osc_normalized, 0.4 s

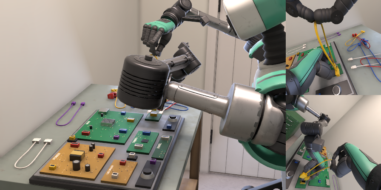R 468 -189 217, 24 42 -87, 15 87 46, 0, tips 17 41 107, 19 54 108, 6 45 63, -10 43 56, -22 42 50. L 465 -185 63, 5 -39 -92, -100 -9 -2, 8, tips 15 -28 124, 17 -58 126, 6 -44 63, -9 -41 57, -21 -41 51. Base. Camera 177 1005 514, 25 -91 -32, -97 -26 0

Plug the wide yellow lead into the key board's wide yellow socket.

[0.004, -0.022, -0.068, 0.000, 0.000, 0.000, 1.00, 0.000, 0.000, 0.000, 0.000, 0.000, 0.000, 0.000, 0.000, 0.000, 0.000, 0.000, 0.000, 0.000, 0.000, 0.000, 0.003, -0.017, -0.079, 0.000, 0.000, 0.000, 1.00, 0.000, 0.000, 0.000, 0.000, 0.000, 0.000, 0.000, 0.000, 0.000, -0.002, -0.008, -0.004, -0.003, -0.008, -0.002, 0.000, 0.000, 0.000]
